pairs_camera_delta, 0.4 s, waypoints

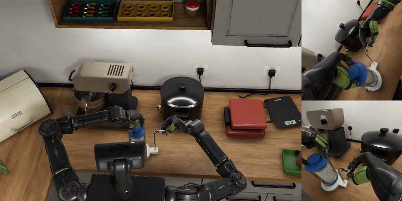R 70 153 1839, -61 56 56, -6 -74 67, 10, tips 15 34 124, 23 59 125, 7 59 125, -10 40 67, -21 39 60. L -71 139 1810, 4 68 73, -58 61 -53, 53, tips 15 -13 124, 24 -80 125, 7 -81 125, -10 -41 65, -22 -40 59. Camera 1637, -4 -67 -74

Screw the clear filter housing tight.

R: position x=+1 y=+0 z=+0 rotation rx=+0.0 ry=-0.2 rz=-0.1 grip=-1 thumb thumb_x=-1 thumb_y=+1 thumb_z=+0 index index_x=+0 index_y=+0 index_z=+0 middle middle_x=+0 middle_y=+0 middle_z=+0 ring ring_x=+0 ring_y=+0 ring_z=+0 little little_x=+0 little_y=+0 little_z=+0 | L: position x=+0 y=+0 z=+0 rotation rx=-1.7 ry=-32.0 rz=-34.2 grip=-1 thumb thumb_x=+0 thumb_y=+0 thumb_z=+0 index index_x=+0 index_y=-1 index_z=+0 middle middle_x=-1 middle_y=+0 middle_z=+0 ring ring_x=+0 ring_y=+1 ring_z=+1 little little_x=+1 little_y=+1 little_z=+1
